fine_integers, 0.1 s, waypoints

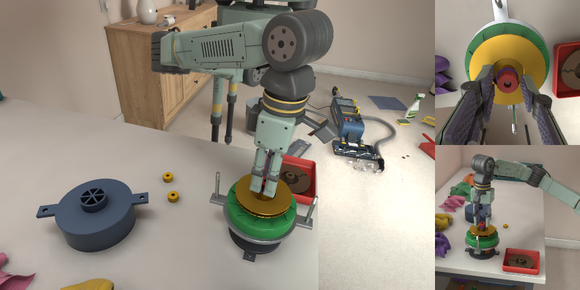R 737 163 158, 0 0 -100, -99 10 0, 33. Base. Camera 1104 176 489, -77 -23 -59, -32 95 4
73707,16343,15769,21024,-23318,33,3340,0,0,0

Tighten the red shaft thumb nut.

73776,16344,15695,24439,-19714,40,3344,10,-57,-8
